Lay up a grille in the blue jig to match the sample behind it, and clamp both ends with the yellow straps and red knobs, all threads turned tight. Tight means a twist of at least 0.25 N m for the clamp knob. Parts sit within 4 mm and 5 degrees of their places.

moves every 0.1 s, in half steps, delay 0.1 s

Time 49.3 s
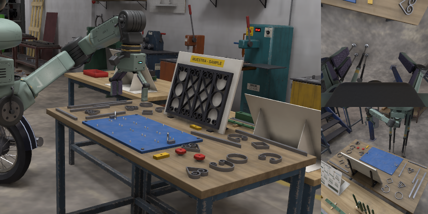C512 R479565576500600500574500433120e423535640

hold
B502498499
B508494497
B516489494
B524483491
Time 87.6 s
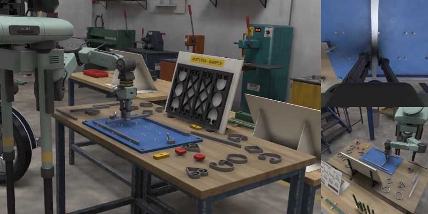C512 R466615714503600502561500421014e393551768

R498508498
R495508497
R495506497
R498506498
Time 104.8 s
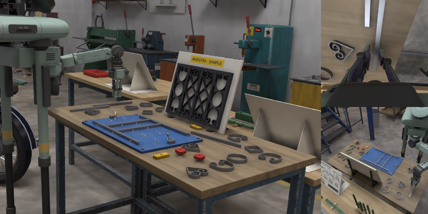C512 R440611829500600500432500573022e357569800

R509500484e502494500 B504507500
R505500487 B503506500
R504498489 B503505500
R503500493
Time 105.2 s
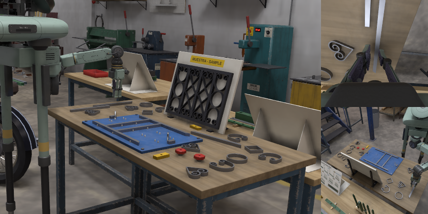C512 R440611829500600500432500573022e356568803

B501501500
hold
hold
hold
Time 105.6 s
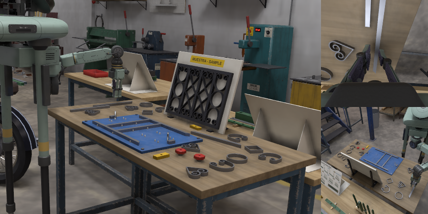C512 R440611829500600500432500573022e356568803

R499506506500504500506
R500512510500510500500
R501514512500510500500
R500512510502510500500
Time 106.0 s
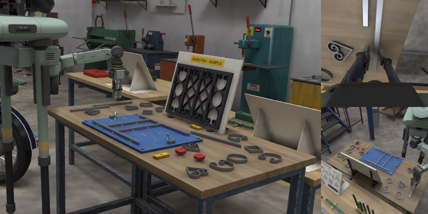C512 R440613831500600500435500576028e356569803

R499506506
hold
hold
hold
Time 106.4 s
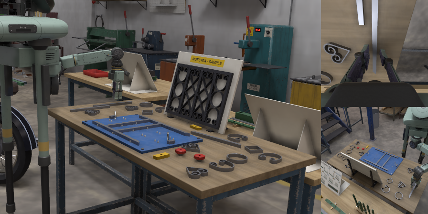C512 R440614832500600500438500578028e356570803

hold
R500510500
R500520500
R498528500
R498532500
R500530500
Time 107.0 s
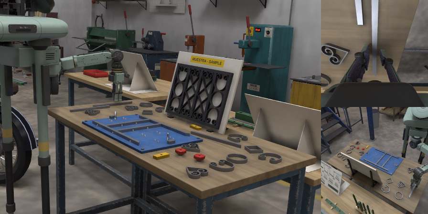C512 R440618832500600500438500578028e355573803

R500524500
R500514500
Re500498500
R500502500
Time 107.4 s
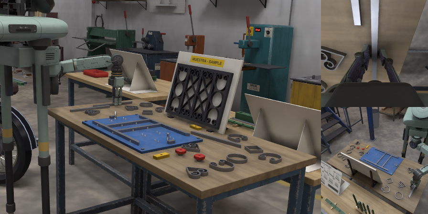C512 R440623832500600500438500578028e355575803

hold
R500500500498500498500
hold
R500500500500500500500
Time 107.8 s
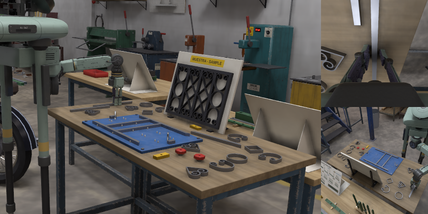C512 R440623832500600500438501578028e355575803

R500500498500500500472
R500500500500500500500
hold
R500500500
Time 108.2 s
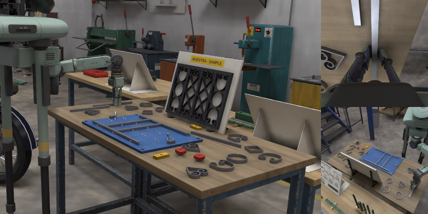C512 R440623832500600500438500578019e355575803

hold
hold
hold
hold
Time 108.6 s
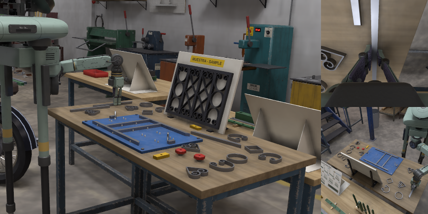C512 R440623832500600500438500578014e355575803

R500482500
R500460498
R502432489e503460497
R505414478
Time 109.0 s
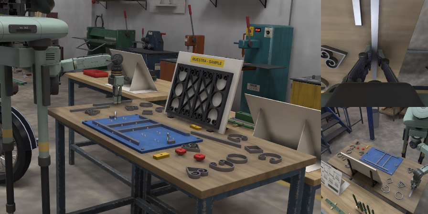C512 R440618832500600500438501578014e355571803

R510434453e501450494
R514464425e494450491
R517486400e496464493
R521494381e503484497
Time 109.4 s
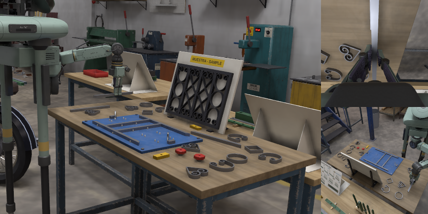C512 R442606819501600500438500578014e355561802

R523498374498502500500e512488499
R525498372e523486501
R525498372e535486502
R525498372e544484503
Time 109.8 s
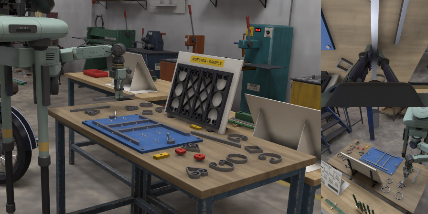C512 R447606792500600500438500579014e359558802

R523498374e551480501
R523498372498502500500e561478499
R524498370e573478496
R524498376e585492495
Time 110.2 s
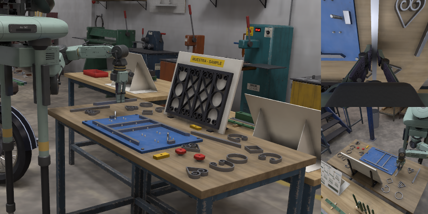C512 R452606764500600501439500579014e372553801

R522500378e590494492
R521506391e585486485
R515522421
R508538451
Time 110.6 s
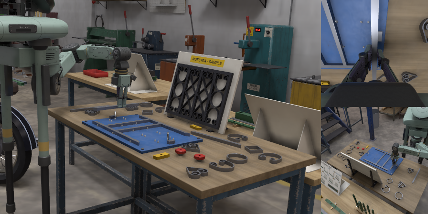C512 R456607740500600500439500579014e389551799

R503540479
R503530493
R500514500500502500500
R500502500
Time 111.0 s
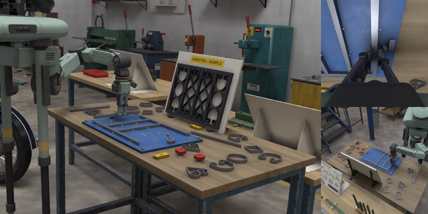C512 R457615736500600500439500579014e392555799

hold
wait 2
R498500500
R495502503
R493504504
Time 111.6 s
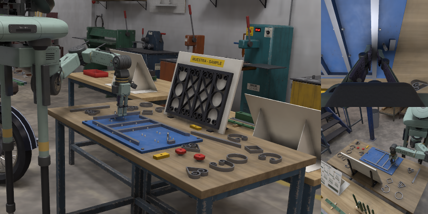C512 R457615736500600500439500580014e392555799

R497506503e494498501
R500506500e500498500
R502506498e504500499
R500508498e504502499
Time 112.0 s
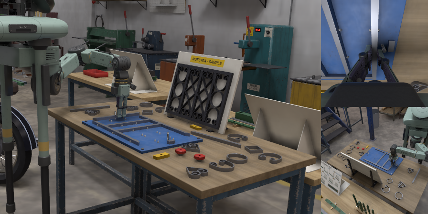C512 R456617736500600500439500580014e391555800

R500508500
R500506500
R500508500
R500506500
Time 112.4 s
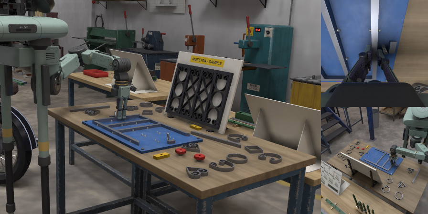C512 R456619736500600500439500580014e392556800

R500502500
hold
hold
R500502500500500500510
R500502500500500500505
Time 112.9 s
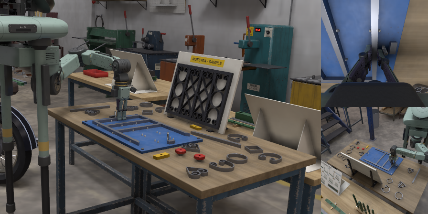C512 R456620736500600500440500580014e392556800

hold
hold
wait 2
R500484500
R500464500
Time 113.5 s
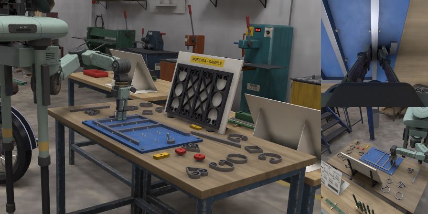C512 R456620736500600500440500580019e392556800

R497444505e489474494
R490434512e476470495
R475442534e449482503
R458458559e423502511
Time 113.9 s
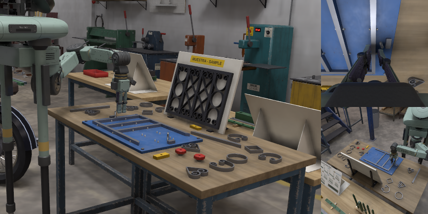C512 R455607738501600500440500580019e386551799

R440476581e397520515
R432492589e388530511
R429498596e382536504
R431502593e387526490
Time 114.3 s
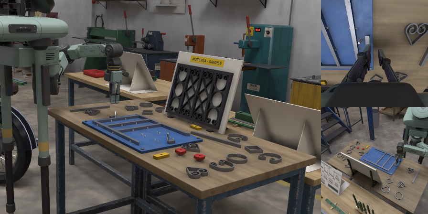C512 R442603756501600500439501580019e361557802

R431502595e384502475
R431500595500498502500e393500469
R428500598e397490459
R430504598e408490457
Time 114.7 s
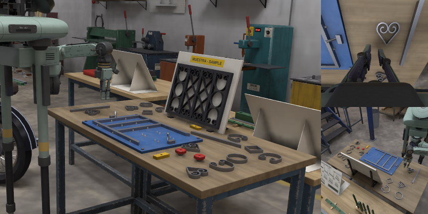C512 R426603777500600499439501579019e336558795

R434510590e425512466
R440520581e441530474
R459534556e464530485
R478542530e482526494
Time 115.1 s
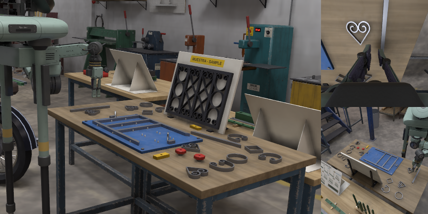C512 R413606796500600499439501579019e323563789

R492538512e491518498
R498530502
R500518500
hold
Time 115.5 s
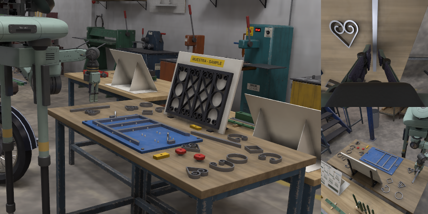C512 R411614798500600500439500579019e322566789

hold
hold
hold
R500510500500500500509
R500520500
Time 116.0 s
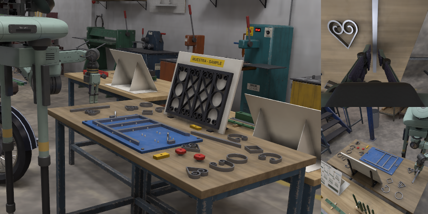C512 R411615798500600500439500579019e322566789

R500528500
R500530500
R500528500
R500524500
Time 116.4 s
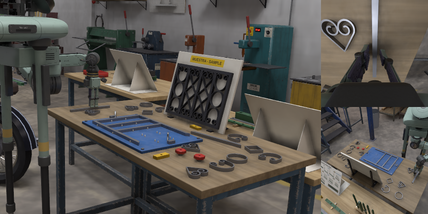C512 R411621798500600500439500579028e322570789

R500514500
hold
R500502500
hold
hold
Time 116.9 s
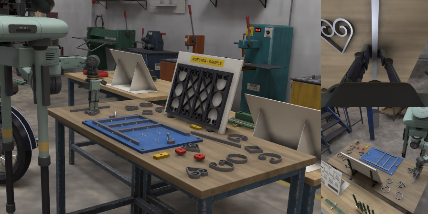C512 R411623798500600500439500579028e322571790

hold
R500500500500500500472
hold
hold
hold
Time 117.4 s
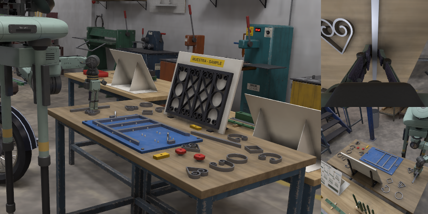C512 R411623798500600500439500579014e322571790

hold
hold
hold
hold
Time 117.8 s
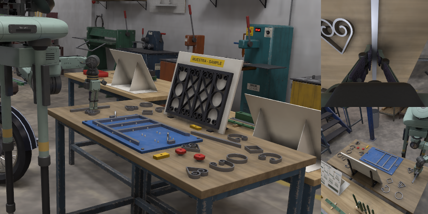C512 R411623798500600500439500579014e322571790

R500482500e500484498
R502460498e502470498
R508436488
R519426473
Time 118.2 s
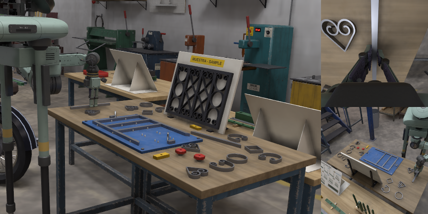C512 R412615797500600500439500579014e322566789

R540438448e541460518
R559460425e561458525
R571478406e578458530
R574492400e589462529
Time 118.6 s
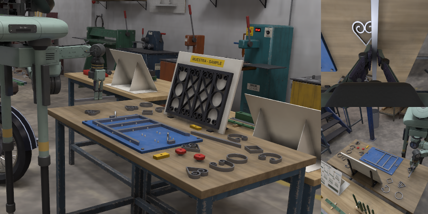C512 R423606782500600500439500579014e335557794

R574498398498500500500e600462527
R575498397e612464522
R577498397498500500500e620464514
R577500397e629474508
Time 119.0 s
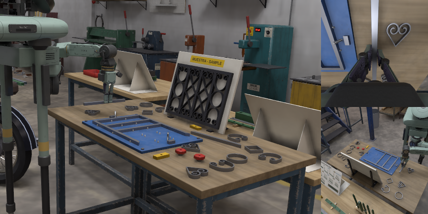C512 R439606759499600500439499579014e359549799

R577498397e641502508
R579498396e646502494
R579498394498502500500e648514485
R579498394e647516471
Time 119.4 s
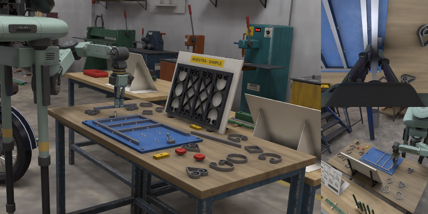C512 R456606737498600499439499579014e391549798

R577500397e634502456
R577500397e620488442
R577498397498500498500e610486434
R579496396e613510430
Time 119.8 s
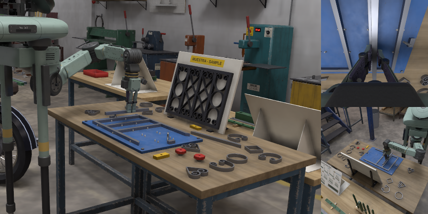C512 R473606714497600499439499579014e418548785

R579498396e612530424
R577502397e600522414
R579504396498500500500e587508405
R575510403e575508405
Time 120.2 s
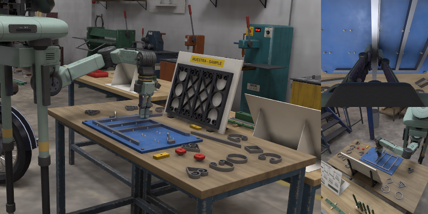C512 R489606691496600498439499579014e441552766

R556522428e552516431
R535532455e532520458
R518532480e515516482
R507524496
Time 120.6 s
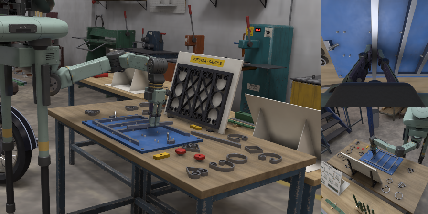C512 R498613679496600498439499579014e449555755

R502510502
hold
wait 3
R500500500
R500504500
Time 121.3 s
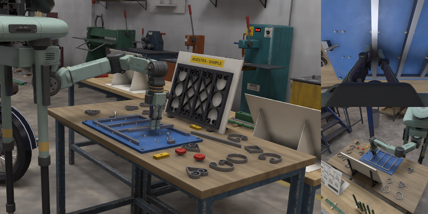C512 R498614679497600498439500579014e449556756

R498506500
R498508500
R500508502
R505508503
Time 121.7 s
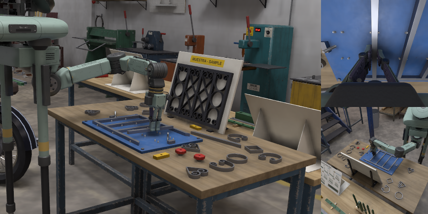C512 R498617679497600498439500579014e449557756

R505506503
R502506502
R500508502502500498500
R500508500503500495500
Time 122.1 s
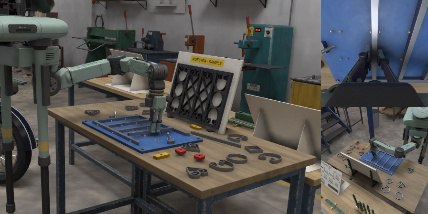C512 R498618679497600498439500579014e449558756

R498508500503500495500
R498506500
R500504498502500500500
hold
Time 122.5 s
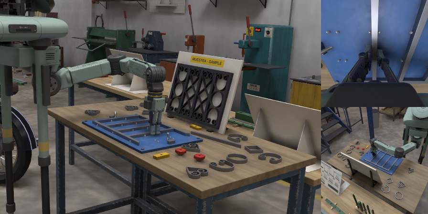C512 R498620680499600500439500580014e450559756

hold
hold
R500498500500500500500
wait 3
R500500500500500500510
R500500500500500500508
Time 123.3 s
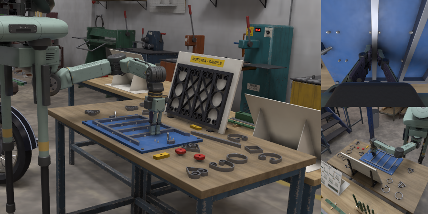C512 R498620679499600500439500580014e450558756

hold
hold
hold
hold
R500482500
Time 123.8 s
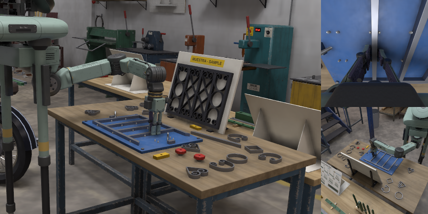C512 R498620679499600500439500580022e450559756

R500460500500498500500
R497440507500490500500
R490432521500480500500e482460510
R479442552502466500500e462456539
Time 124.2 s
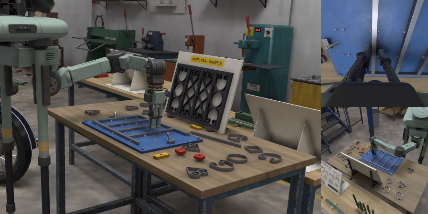C512 R497609681499600500434500575022e447553757

R465460584502454500500e445466566
R460480607500442500500e428476584
R459494622500434500500e418488590
R464500625500430502500e423516587
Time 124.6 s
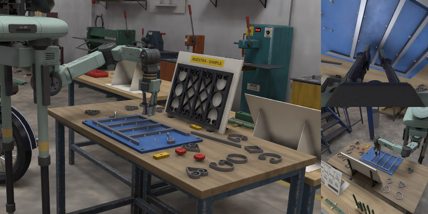C512 R489603703501600500409501542022e433547773

R471502625500426502500
R478502630500424502500
R482500631500422502500
R486500632500420502500e419490543
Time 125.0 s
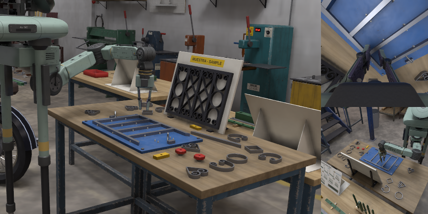C512 R484603731500600500401500486022e415550788

R494502630502420500500e427486531
R502500629502422500500e441488521
R509500631502420500500e454490514
R516500628500422500500e471494508
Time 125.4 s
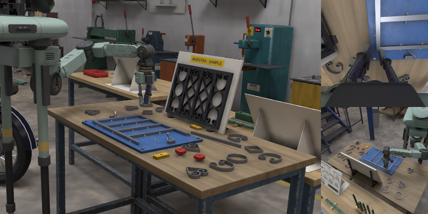C512 R485603760500600500427500432022e401547794

R522500626500424500500e487500505
R530500626502424500500e502500500
R536500623502426500500e517502494
R541500622502428500500e533508491
